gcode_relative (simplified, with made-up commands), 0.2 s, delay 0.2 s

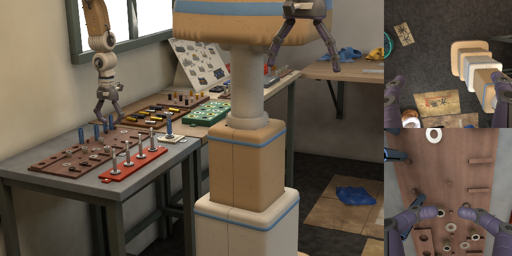R -25 -579 66, 0 -1 -100, 0 100 -1, 26, tips 0 -22 130, 0 21 131. L 294 284 415, 0 0 -100, 0 -100 0, 126, tips 0 75 146, 0 -74 147. Base. Camera 1383 713 641, -79 -53 -30, -54 84 -3

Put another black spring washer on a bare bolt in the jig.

T1 G91 G1 X6.5 Y9.4 Z-3.7 A0.2 B0.1 C7.9 S25.8
